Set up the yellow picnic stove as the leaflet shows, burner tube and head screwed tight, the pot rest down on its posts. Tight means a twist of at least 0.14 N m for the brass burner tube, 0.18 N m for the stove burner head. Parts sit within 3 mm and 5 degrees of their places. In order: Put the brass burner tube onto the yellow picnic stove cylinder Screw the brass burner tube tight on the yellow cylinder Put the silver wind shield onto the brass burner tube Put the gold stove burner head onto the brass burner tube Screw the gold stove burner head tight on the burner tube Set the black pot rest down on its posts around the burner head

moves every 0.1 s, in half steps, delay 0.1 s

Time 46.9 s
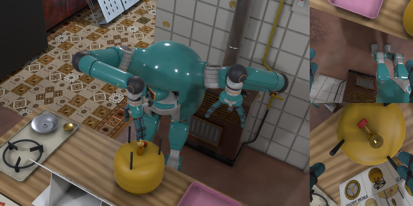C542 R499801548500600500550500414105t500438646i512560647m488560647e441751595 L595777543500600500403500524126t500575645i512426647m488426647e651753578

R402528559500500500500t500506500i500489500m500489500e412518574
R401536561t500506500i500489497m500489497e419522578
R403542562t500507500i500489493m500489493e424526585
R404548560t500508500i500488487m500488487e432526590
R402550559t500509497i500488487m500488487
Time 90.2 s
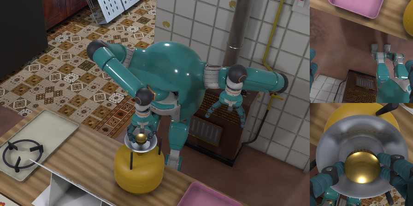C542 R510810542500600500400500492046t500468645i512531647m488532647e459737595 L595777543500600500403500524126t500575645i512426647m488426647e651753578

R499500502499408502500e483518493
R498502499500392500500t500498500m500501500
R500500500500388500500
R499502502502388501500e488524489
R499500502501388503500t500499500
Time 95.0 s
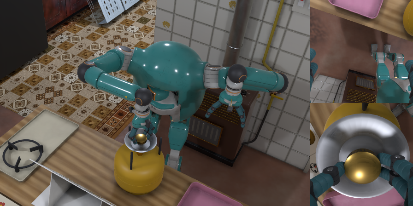C542 R509811542499600500580500559042t500470645i512530646m488530646e449760586 L595777543500600500403500524126t500575645i512426647m488426647e651753578

R500498500501610498500
R501498498499610497500e502480508
R501498498498612499500
R501498498500610500500e508478507
R501498498501610498500
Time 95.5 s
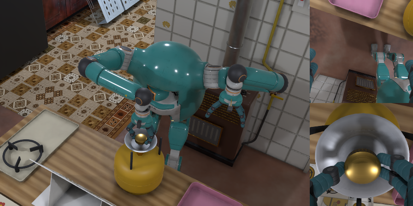C542 R509811542499600500592500462042t500470645i512530646m488530647e450754588 L595777543500600500403500524126t500575645i512426647m488426647e651754578

R501498498498610499500e506476510
R501498498498610499500
R501498498498610499500e508476509
R501498498499610497500
R501498498499610497500e507476511
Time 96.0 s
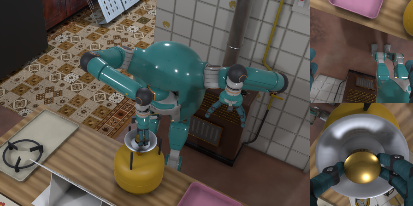C542 R509811542499600500516500401042t500470645i512530647m488530647e452749590 L595777543500600500403500524126t500575645i512426647m488426647e651753578

R499498497500612500500
R502498497500608500500
R499498497498596499500e513476510
R499498497498580499500
R501498498498562499500
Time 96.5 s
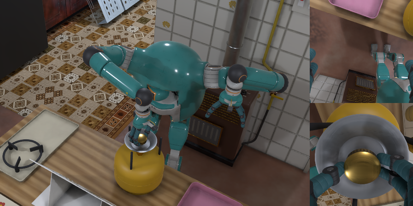C542 R510811542500600500429500430042t500470645i512529647m488530647e455743592 L595777543500600500403500524126t500575645i512426647m488426647e651753578

R501498498500550500500
R499498497500538500500
R501498498500526500500
R501498498499516502500
hold
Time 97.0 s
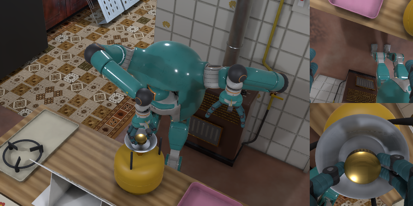C542 R510811542500600501408500460042t500470645i512530647m488530647e456741593 L595777543500600500403500524126t500575645i512426647m488426647e651753578

hold
Rt500520494i500484496m500483496
Rt500507499i500494499m500494499
Rt500499500i500501500m500501500
Rt500498500i500502500m500502500
Rt500497500i500503500m500503500
Rt500497500i500504500m500504500
Rt500488500i500511500m500511500
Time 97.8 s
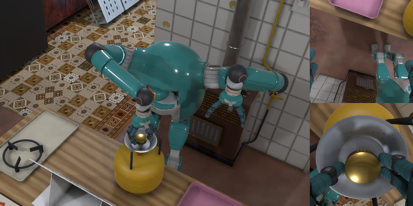C542 R510811542499600500408499461049t500467645i512533647m488533647e457740593 L595777543500600500403500524126t500575645i512426647m488426647e651753578

Rt500488500i500512500m500511500
hold
hold
hold
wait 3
R497496501
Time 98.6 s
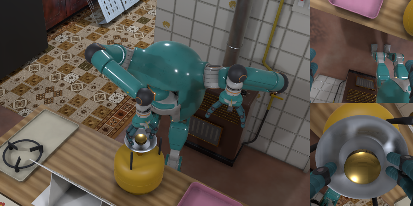C542 R510811542499600500408499462073t500454645i512545647m488544647e457740593 L595777543500600500403500524126t500575645i512426647m488426647e651753578

R495474501501498498500
R489452503499494497500e495480518
R465446510498480499500
R436456516501464498500
R408482521503448499500
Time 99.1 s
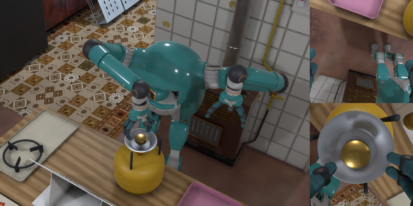C542 R504801543500600500412500452073t500454645i512545647m488544647e454737597 L595777543500600500403500524126t500575645i512426647m488426647e651753578

R391510526503438499500
R393526527504434498500e415530539
R398532525504432498500e427530539
R406536525504432500500
R409538522504432500500
